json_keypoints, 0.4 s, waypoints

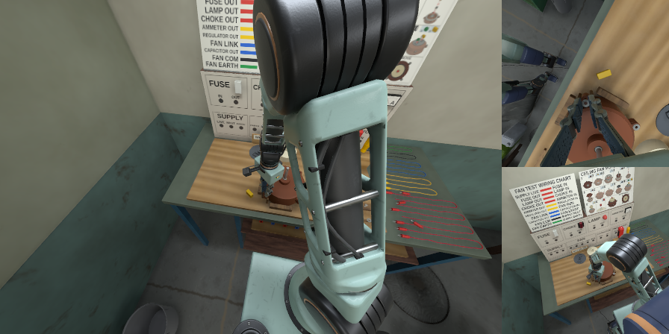R 365 157 109, 0 0 -100, 70 71 0, 16. Base. Camera -6 149 722, 61 12 -78, 19 -98 0
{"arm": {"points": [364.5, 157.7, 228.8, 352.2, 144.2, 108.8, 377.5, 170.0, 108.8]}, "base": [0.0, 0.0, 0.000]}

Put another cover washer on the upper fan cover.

{"arm": {"points": [364.7, 157.7, 213.9, 352.8, 145.3, 94.0, 376.4, 168.9, 93.9]}, "base": [0.3, 0.3, 0.001]}
